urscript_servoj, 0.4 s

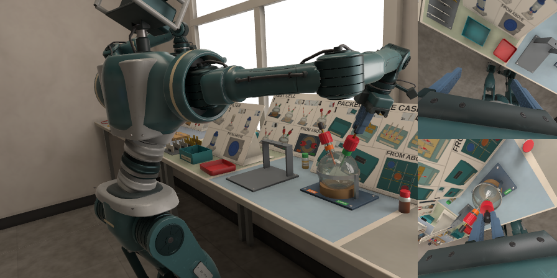R joints 100 78 -97 84 -64 86 -132, 447 -425 231, 6 42 -90, -65 -67 -36, 15. L joints 134 59 -104 114 120 -103 59, 359 258 379, 0 0 -100, 7 -100 0, 110. Torso joints 416. Base. Camera -471 -842 448, 63 74 -23, 75 -66 -9
servoj([1.7466, 1.3556, -1.6982, 1.4710, -1.1109, 1.5063, -2.3120]) # right
rq_move(221) # right
servoj([2.3396, 1.0346, -1.8172, 1.9847, 2.0910, -1.8022, 1.0364]) # left
rq_move(0) # left
set_torso([0.416])
set_base([0.000, 0.000, 0.0000])

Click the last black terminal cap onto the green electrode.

servoj([1.7074, 1.3460, -1.7098, 1.4892, -1.1135, 1.4503, -2.3081]) # right
rq_move(255) # right
servoj([2.3357, 1.0308, -1.8190, 1.9780, 2.0888, -1.8010, 1.0324]) # left
